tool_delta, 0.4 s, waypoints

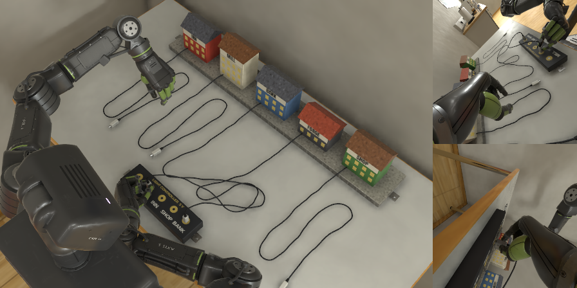R -203 1281 734, 59 41 69, -76 -1 65, 0, tips 13 37 124, 16 59 125, 6 45 63, -10 43 56, -22 42 51. L -177 1195 971, 2 100 2, -71 0 70, 10, tips 15 -29 124, 15 -65 126, 6 -43 74, -10 -40 66, -22 -39 60. Base. Camera 1337, -1 83 56, 100 1 0

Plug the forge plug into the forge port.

R512496508502501499500t505524489i505474488m500499500r500499500l501499500 L500500500500500500501t500500500i500499500m500500500r500500500l500500500 B500500500
